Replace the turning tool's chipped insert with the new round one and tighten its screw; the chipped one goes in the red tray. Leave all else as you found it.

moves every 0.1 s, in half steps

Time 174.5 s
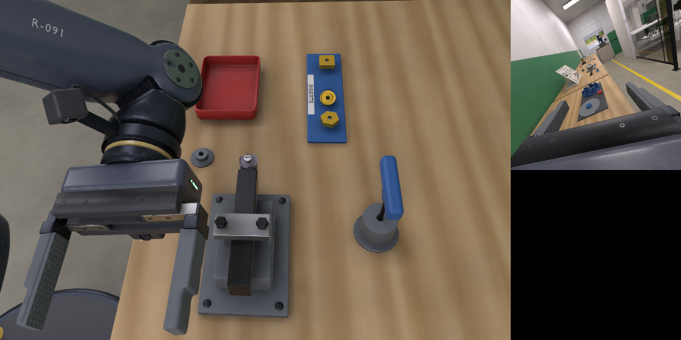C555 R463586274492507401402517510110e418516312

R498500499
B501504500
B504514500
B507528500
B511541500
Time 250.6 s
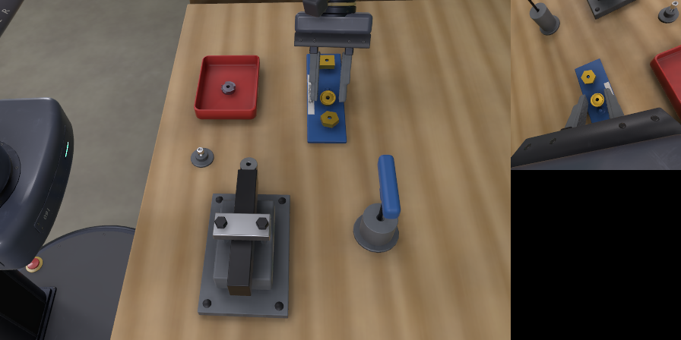C555 R518638378494584446401503515033e455547376

R498500499
R498498499500500500467
hold
R497500497
hold
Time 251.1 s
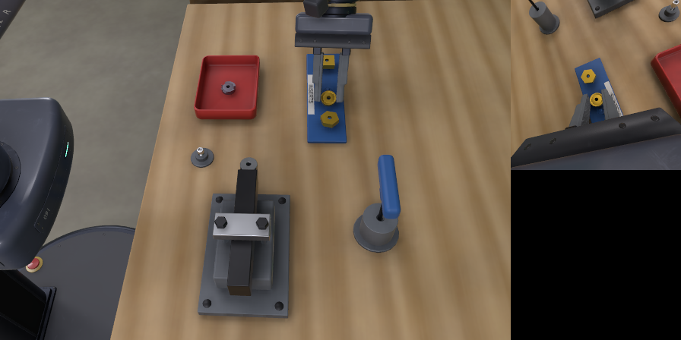C555 R518638378494584446401503515024e455547376

hold
hold
R498488499
R498474499
R497454495500496500500
R492446488498490499500
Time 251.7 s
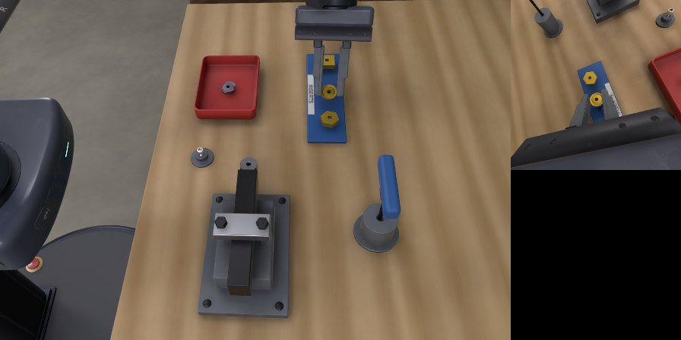C555 R518633378494584446401502514023e454544376

R474446471493482496500
R454458452488476496500
R443466443485472496500
R441472439484470497500
R443476440483472499500
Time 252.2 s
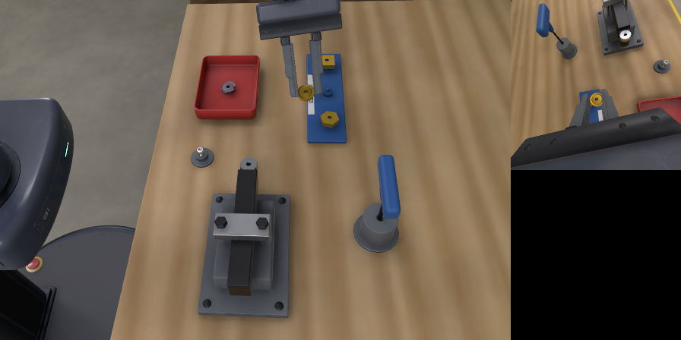C555 R507622365511578438401506490023e440526370

R441478439482472500500
R438480437482474500500
R438486439482476500500
R442494442482480500500
R448500447484482500500
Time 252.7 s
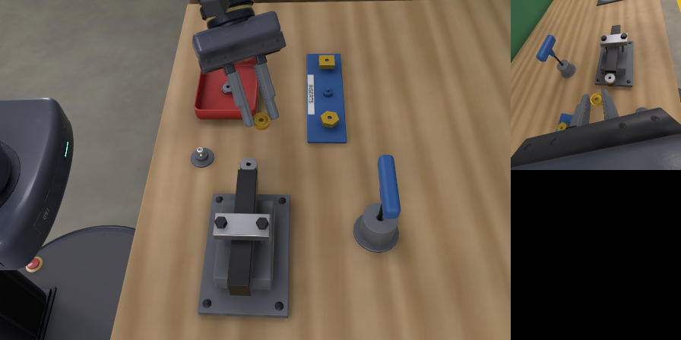C555 R491619349527566430406502466023e427515365

R462504461490488500500
R475506477494494501500
R489504488
R495500493
hold
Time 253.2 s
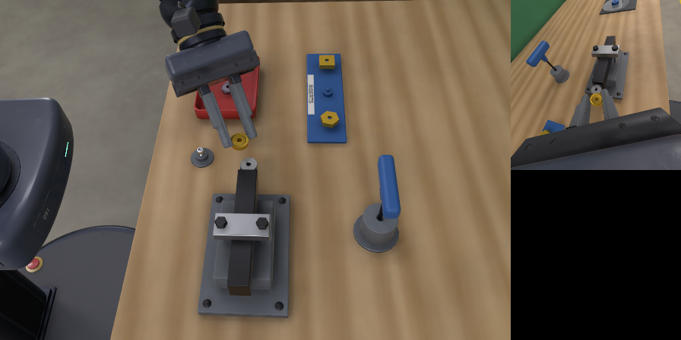C555 R485620344531563429408500460023e425513363

hold
R498500499
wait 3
R503500490
R506500479
R509500474
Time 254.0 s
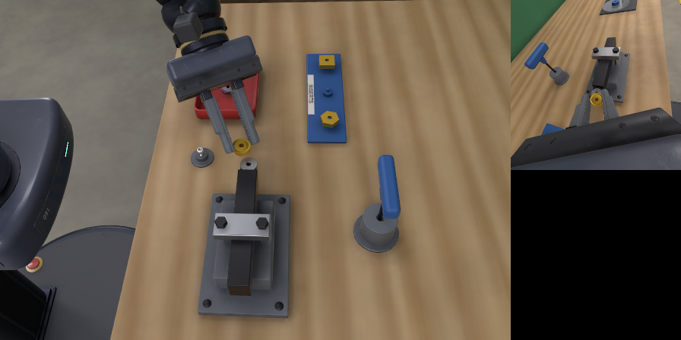C555 R486620341531563429408500460023e425513362

R507502475
R506504479
R504506485
R503508490
R501508496498500499510
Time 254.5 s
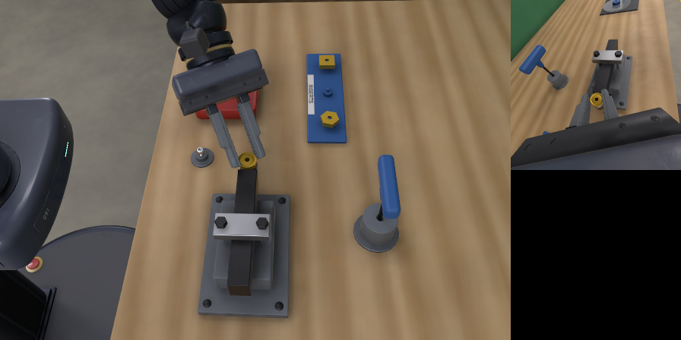C555 R488622337531563429408500461023e428513360

hold
hold
R498500499
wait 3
R493484505503498503500
R487472513508496509495
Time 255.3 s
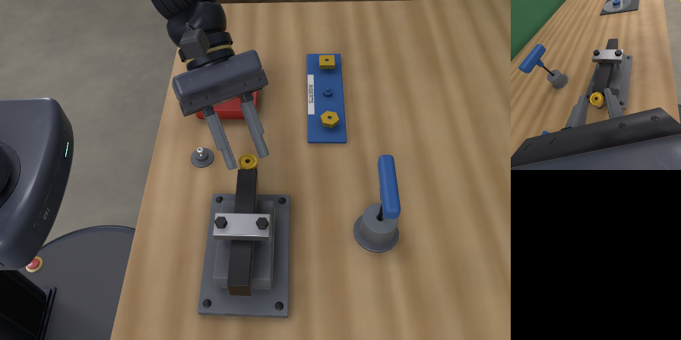C555 R488621338531563429408500460033e427513360

R475476521518490520500
R466488526527484527500
R459496528533482532500
R459500531535478533500
R460504530536476532500
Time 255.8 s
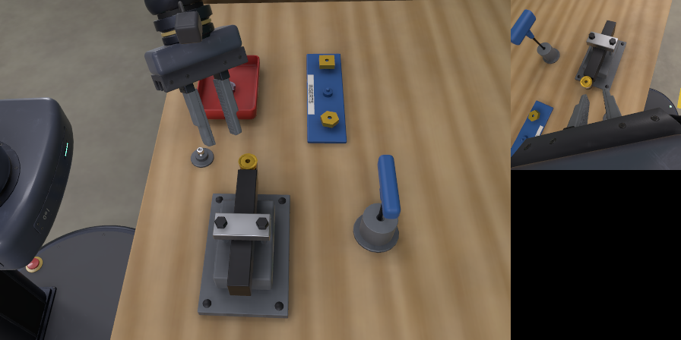C555 R479618345521585451417489445028e413505353

R460508530537476530500
R463518529538474529500
R466528529538472526500
R474544523538474520500
R482558516535478518500
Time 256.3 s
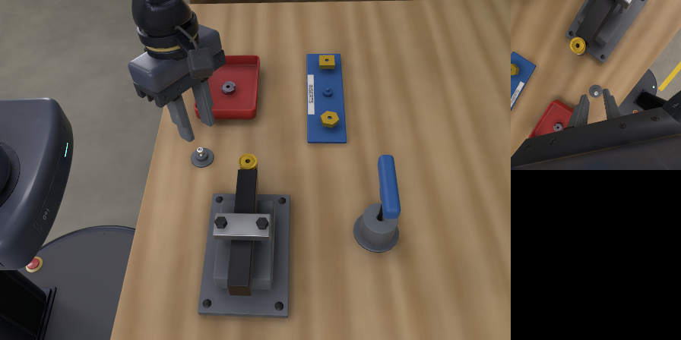C555 R470623353507598483434492426028e410504347

R491554508524484512500
R496538505515490507500
R499520502
R498508499502498501500
hold
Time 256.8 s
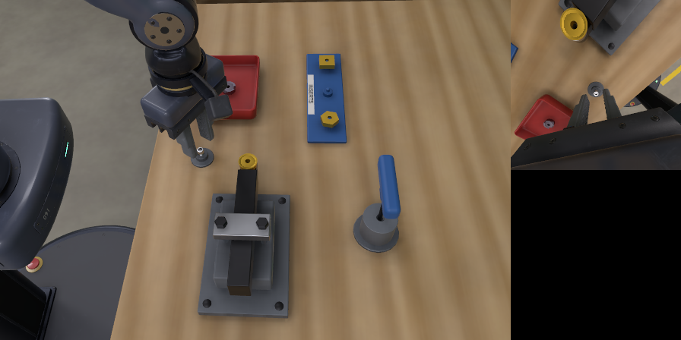C555 R468634354500600500442500418028e419507347

hold
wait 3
R500508500503500500490
R500516497
R500516497500500500500
R500512497
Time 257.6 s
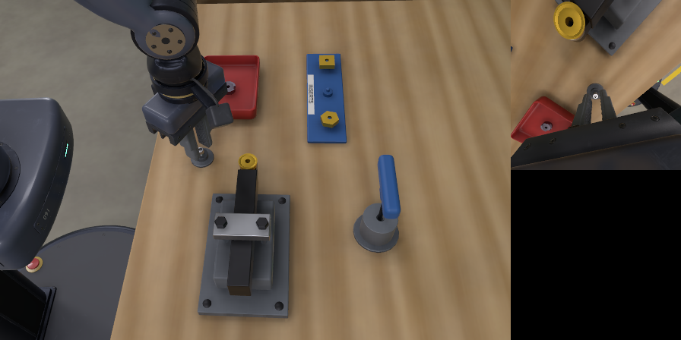C555 R468636354500600501442500418018e421508347

R500508500
hold
hold
R498498499500500500482
hold
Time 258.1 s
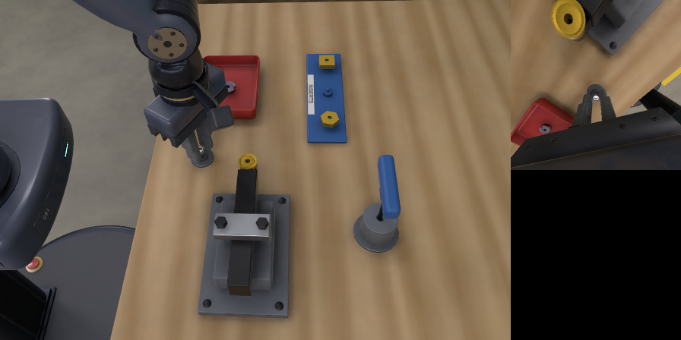C555 R468637354500600500442500418013e422508347

R498500499
hold
hold
hold
R498488499
R500472497500498500500
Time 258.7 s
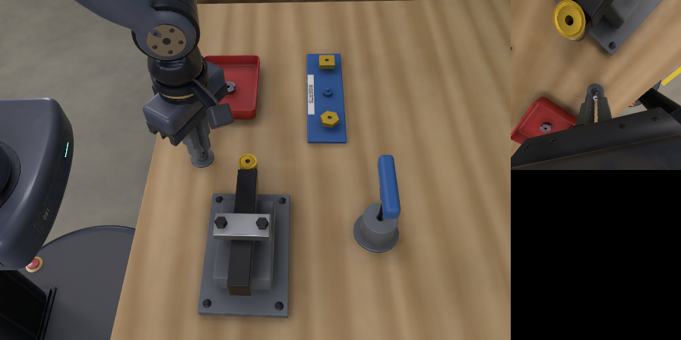C555 R468637354500600500442500418008e421508347

R503454497500492500500
R505440494500486500500
R510426488500480500500
R522420479500476500500
R540438463500474500500
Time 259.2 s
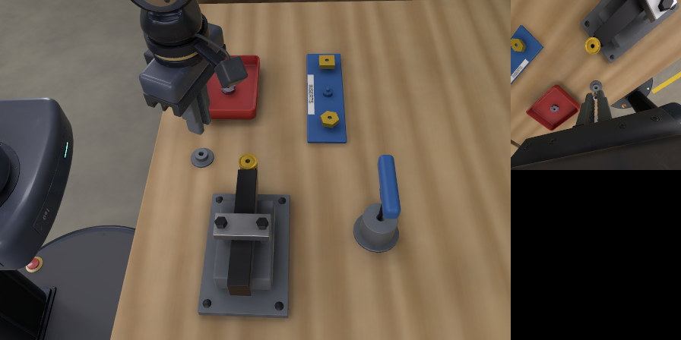C555 R471620352500600500455500411008e409503344

R558466451500472500500
R564490447497474500500
R559504450497480500500
R541508466498488499500
R523508478501492498500
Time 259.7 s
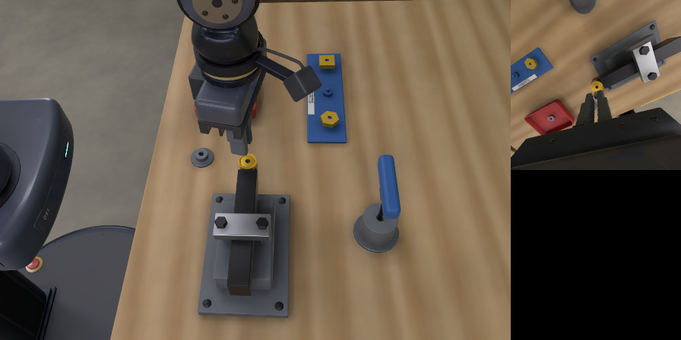C555 R487617339500600500474500403008e418507341

R512506489
hold
R501500498498500499500
R498498499
hold
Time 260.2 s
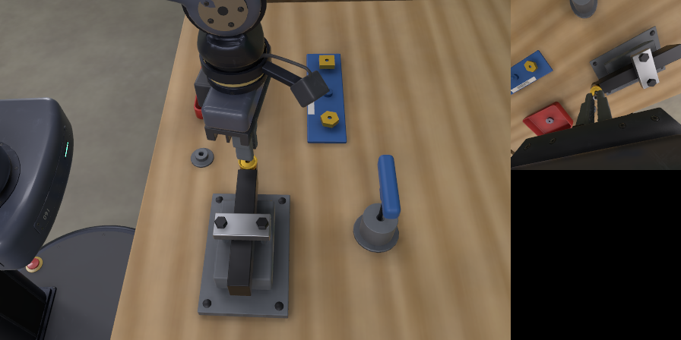C555 R488617338500600500476500403008e420507340

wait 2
R498502499
R496506499
R496510499
R497510500
R498510499
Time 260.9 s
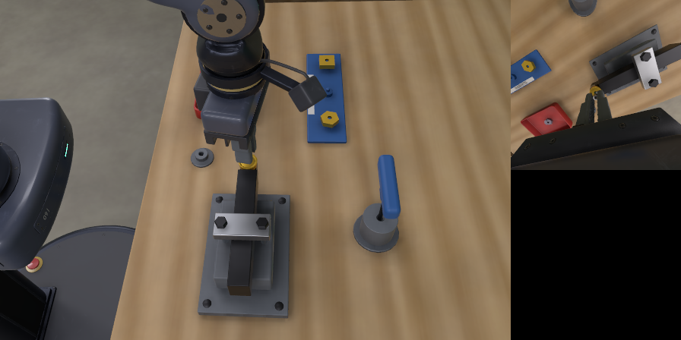C555 R487619338500600500476500403008e421508340

R498510499
R498510499
R498510499
R497508497
R498496499
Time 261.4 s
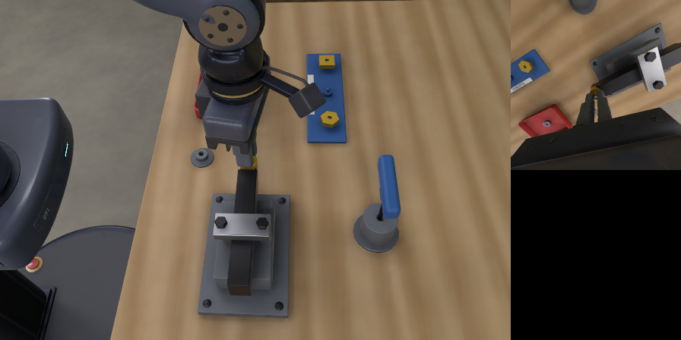C555 R487621338500600500476500403008e422508340

hold
hold
hold
hold
hold
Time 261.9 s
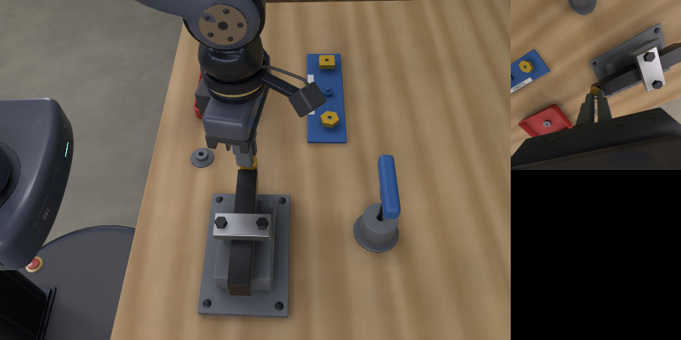C555 R487621338500600500476500403008e422508340

R497500497500546500500
R497502497500592500500
R497502497500610500500
R498502496500612500500
R498500496500614500500
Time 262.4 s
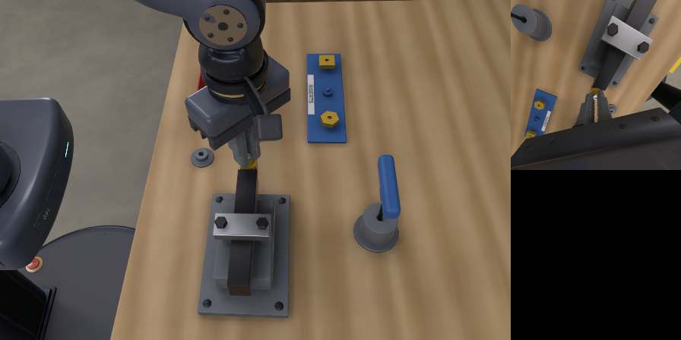C555 R487621339500600500416500445008e422508340

R497500495500614500500
R495500496500610500500
R495500496500612500500
R495500496502610501500
R495500496502612501500
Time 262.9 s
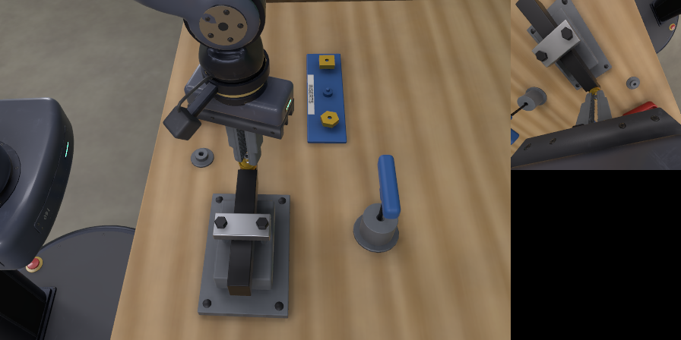C555 R488621339501600500407501536008e422508340

R495500496500612500500
R495500496500610500500
R495500496502612501500
R494500498502612501500
R494500498502614501500
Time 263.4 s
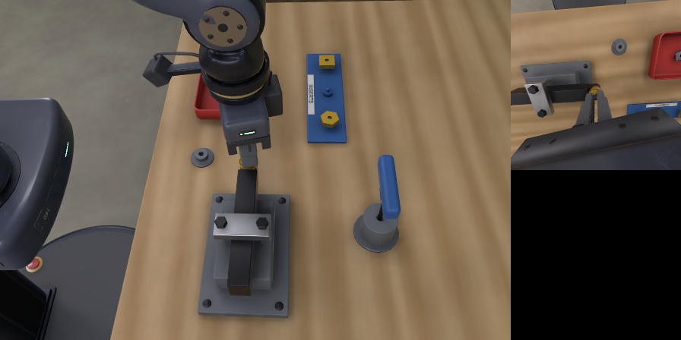C555 R488621338501600500494500600008e422508340

R494500498502612501500
R494500498502610501500
R494500498502612501500
R494500498502612501500
R496500499502610501500
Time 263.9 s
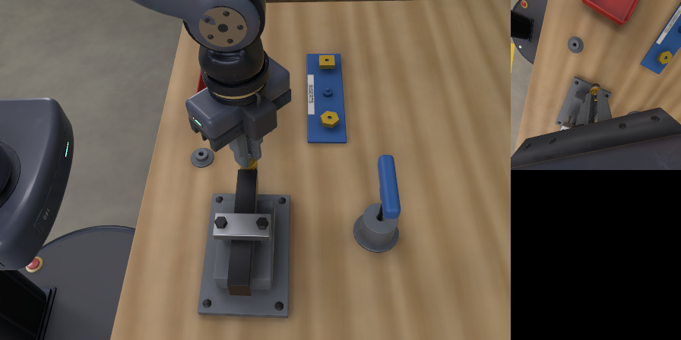C555 R488621338501600500577499564008e422508340

R496500499500612500500
R496500499500610500500
R496500499502612501500
R496500499502612501500
R496500499500610500500
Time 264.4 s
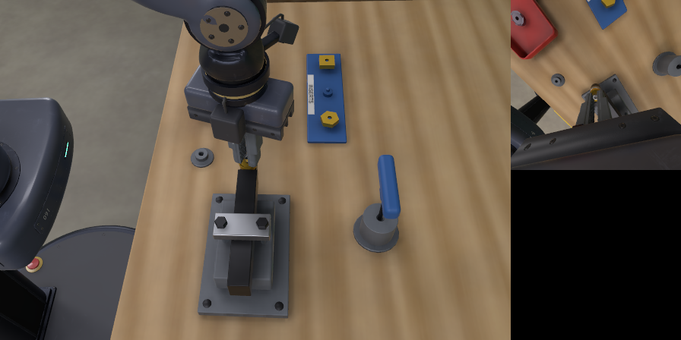C555 R487621338500600500589500455008e422508340

R497500497500610500500
R497500497500608500500
R497500497500596500510
R498500499500520500507
R498498499500434500500
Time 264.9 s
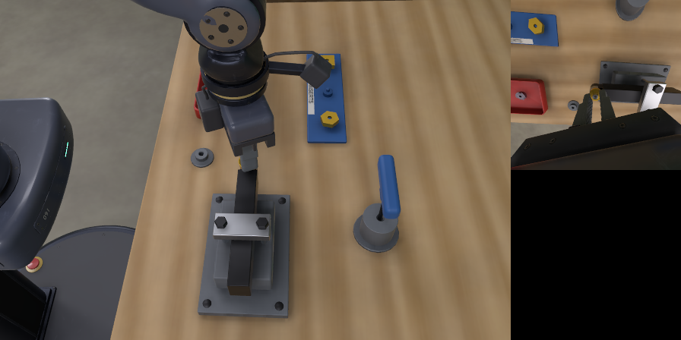C555 R487622338500600500535500406016e422508340

R500498500500396500500
R498498499500390500500
R498500499500388500500
R498500499500390500500
R500498500500390500500
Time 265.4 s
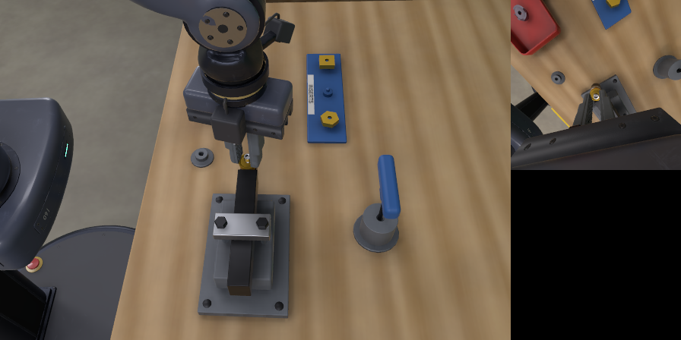C555 R487621338500600500595500469015e422508340

R500498500500388500500
R497498500500390500500
R497500500498388499500
R498500499498388499500
R498498499499390502500
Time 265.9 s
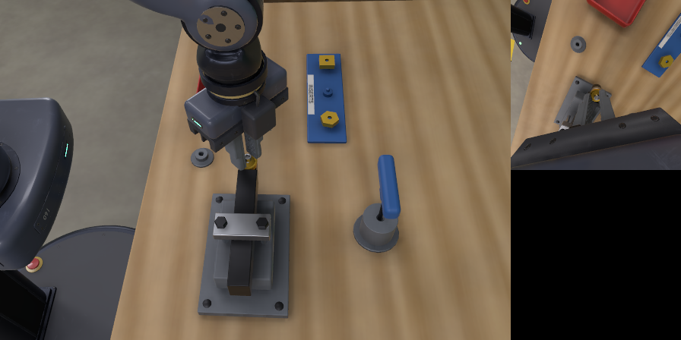C555 R487621338501600500567500575015e422508340

R498498499499390502500
R500500500500388500500
R498500499500390500500
R498498499500392500500
R498498499500390500500
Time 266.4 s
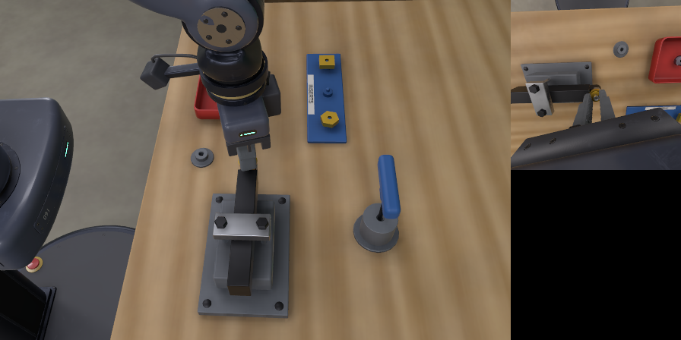C555 R487621338500600500470500595015e422508340

R498498499500388500500
R498500499497390500500
R500500500497390500500
R500498500500390500500
R498498499500392500500
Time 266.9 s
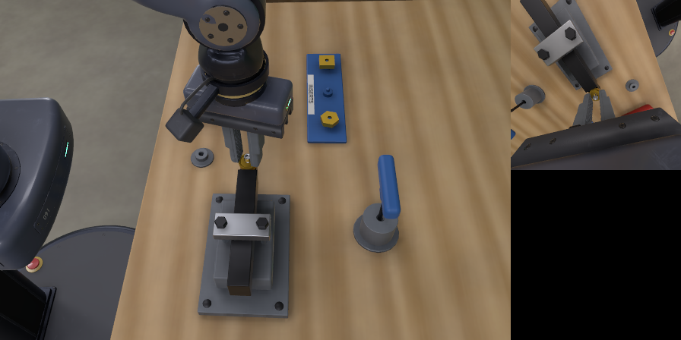C555 R487621338500600500405500531015e422508340

R498498499500390500500
R498500499500388500500
R498500499500390500500
R498498499500388500500
R498498499498388499500
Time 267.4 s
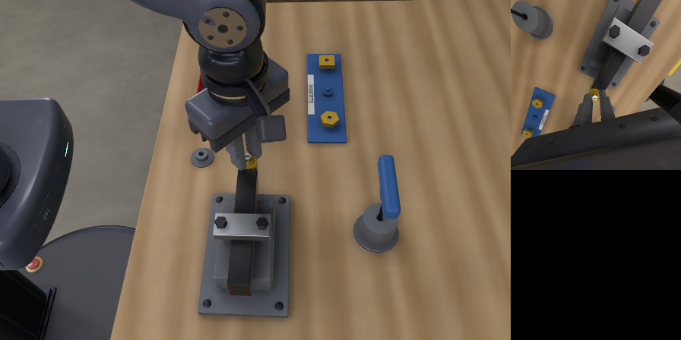C555 R487621338500600500433500426015e422508340

R498498499498398499500
R497500500500436500500
hold
hold
R500498500500500500484
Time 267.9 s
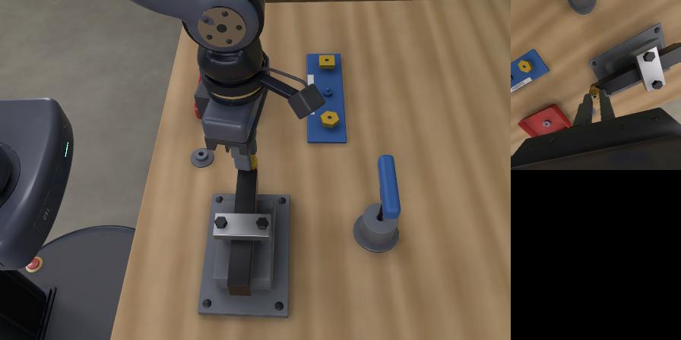C555 R487621338500600500476500403015e422508340

hold
hold
hold
hold
hold
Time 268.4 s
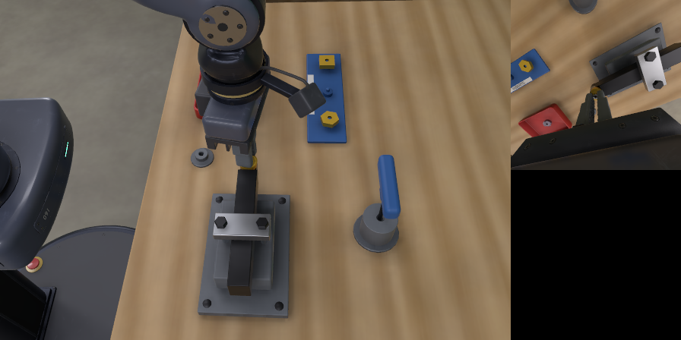C555 R487621338500600500476500403009e422508340

R500498497500548500500
R498498496500594500500
R498498496500610500500
R498498496499610502500
R498498496499612502500
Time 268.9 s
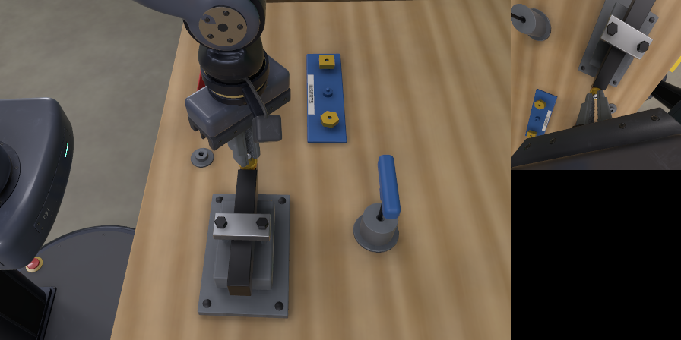C555 R487621339500600500416500446008e422508340

R498498496500612500500
R497498495500612500500
R497498495499612502500
R497498495499612502500
R495498496499612502500
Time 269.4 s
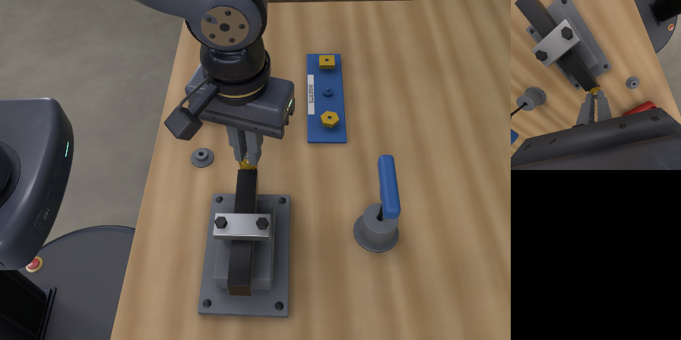C555 R488621339500600500411500545008e422508340

R494498495502612501500
R494498495502612501500
R494498495500612503500
R493498496500612503500
R493498496500610503500
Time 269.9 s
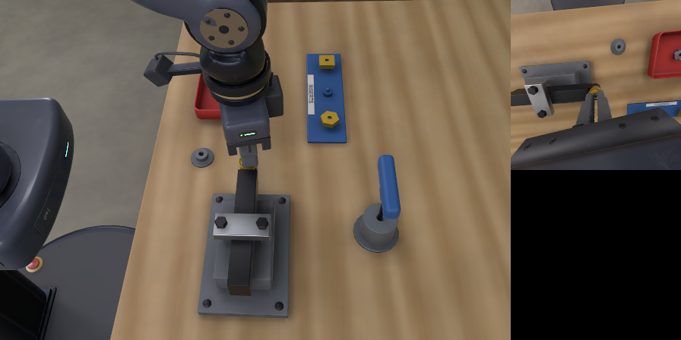C555 R488621338501600501495499600008e422508340

R494498498500610503500
R494498498500612503500
R494498498500610500500
R493498499500610500500
R493498499502612501500
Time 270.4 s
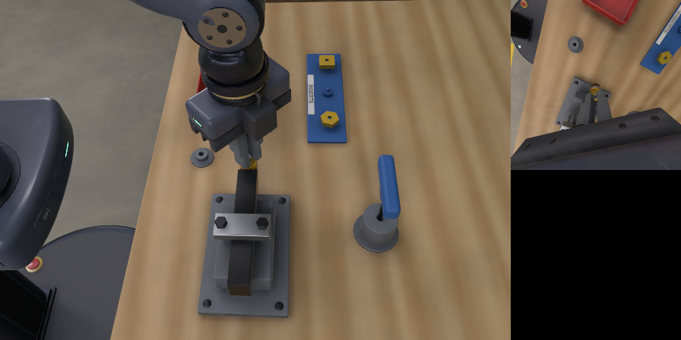C555 R488621338501600500583499556008e422508340

R494498501502614501500
R494498501502612501500
R496498499502612501500
R496498499502614501500
R497498500502612501500
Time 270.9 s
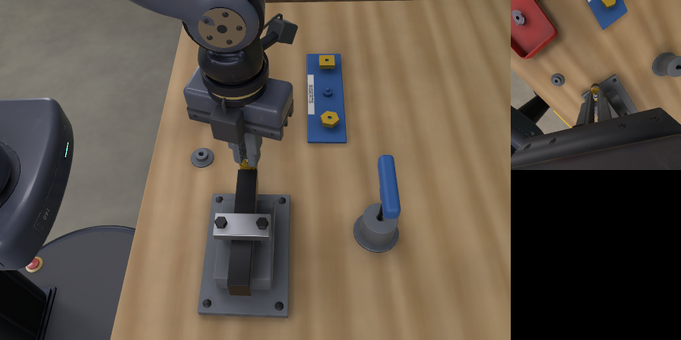C555 R487621338501600500589500455008e422508340

R497498500500610500500
R497498500500610500500
R498500499500594500510
R498500499500518500508
R498500499500436500500
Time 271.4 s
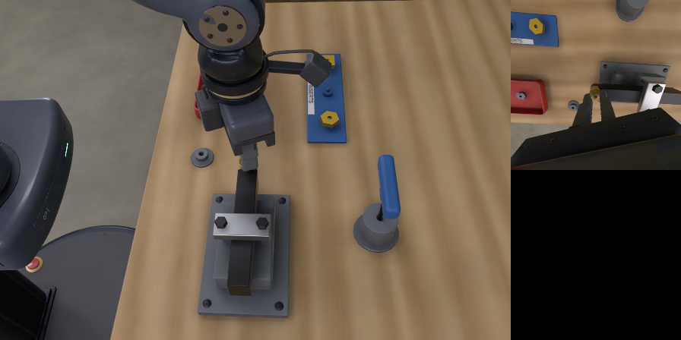C555 R487621338500600500530499405016e422508340

R498498499500396500500
R498498499500388500500
R498500499500388500500
R500500500500388500500
R500500500500388500500
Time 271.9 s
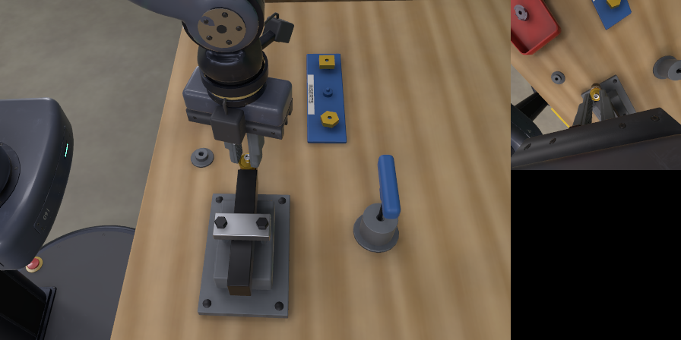C555 R487621338500600500595500470016e422508340

R497498500500390500500
R497498500500388500500
R498498499500390500500
R498500499500388500500
R498500499500392500500
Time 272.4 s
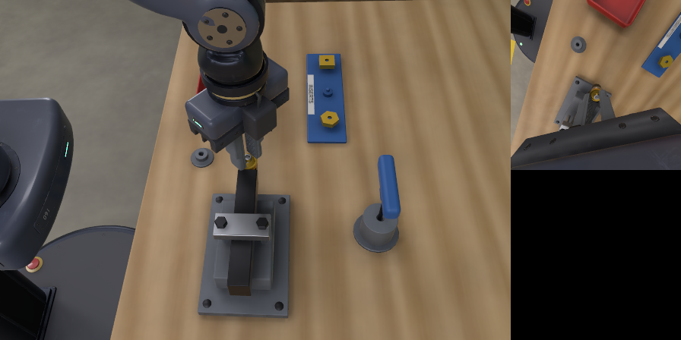C555 R487621338500600501567500574016e422508340

R498500499500390500500
R498498499498390499500
R498498499498390499500
R500498500500390500500
R500500500500390500500
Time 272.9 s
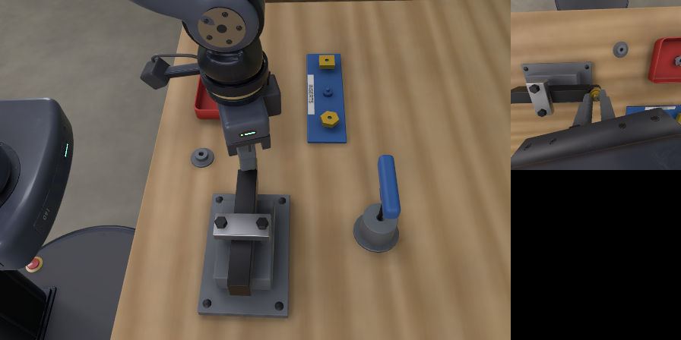C555 R487621338500600500469500595016e422508340

R498500499500390500500
R498498499500388500500
R498498499500390500500
R498500499498388499500
R498500499498390499500
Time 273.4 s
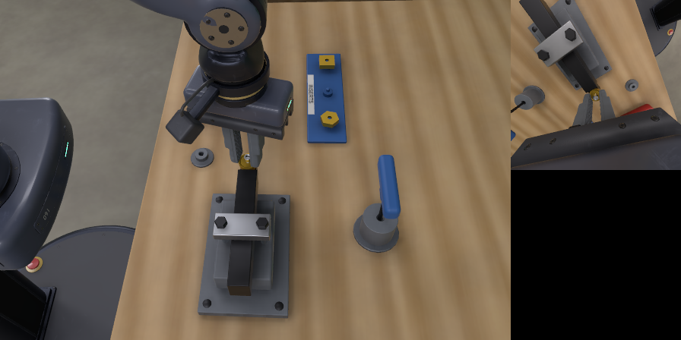C555 R487621338500600500402500521016e422508340

R497498500500390500500
R498498499500390500500
R500498500500390500500
R500500500500390500500
R498500499498390499500
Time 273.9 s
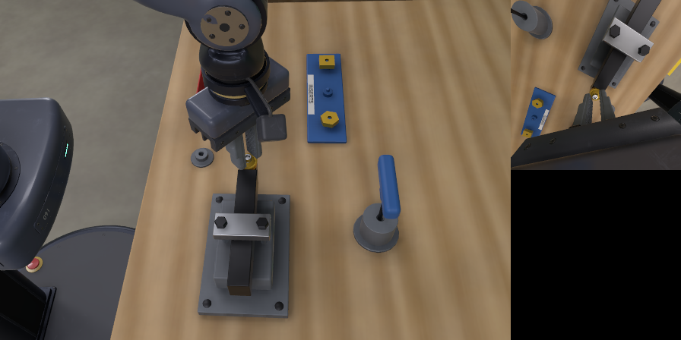C555 R487621338499600500432500427016e422508340

R498498499498396499500
R498498499500438500500
R498500499500478500500
R498500499
R498498499500500500484
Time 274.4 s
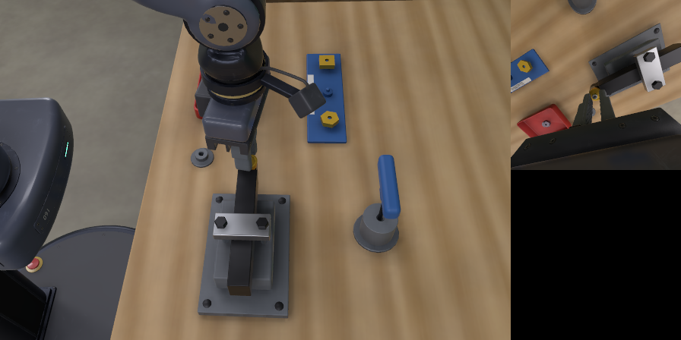C555 R487621338500600499476499403016e422508340

hold
hold
hold
hold
hold
R500498497500548500500
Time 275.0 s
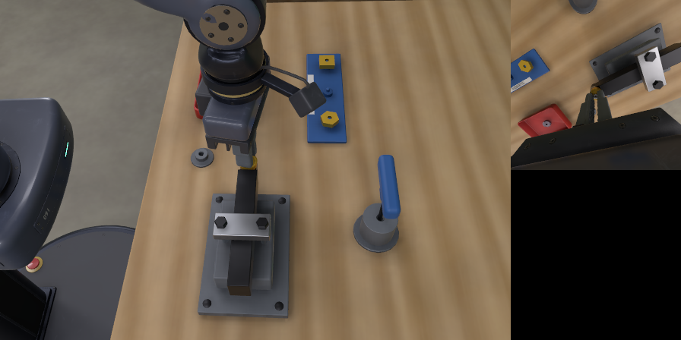C555 R487621338500600500476500403009e422508340

R500498497501594498500
R498500496501610498500
R498500496500612500500
R498500496500612500500
R497500495500612500500
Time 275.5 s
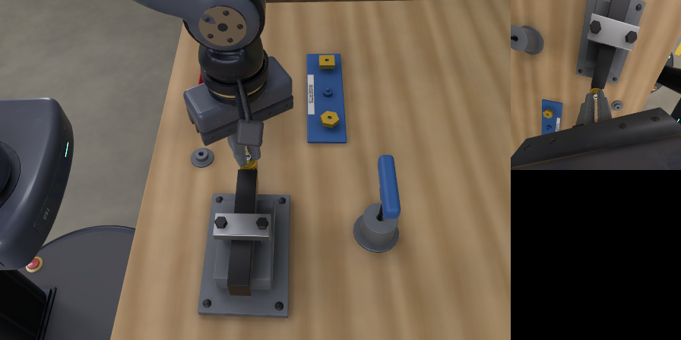C555 R487621339501600500407501464009e422508340

R497500495499612502500
R497500495499612502500
R497500495499614502500
R495500496500614500500
R494500495500612500500
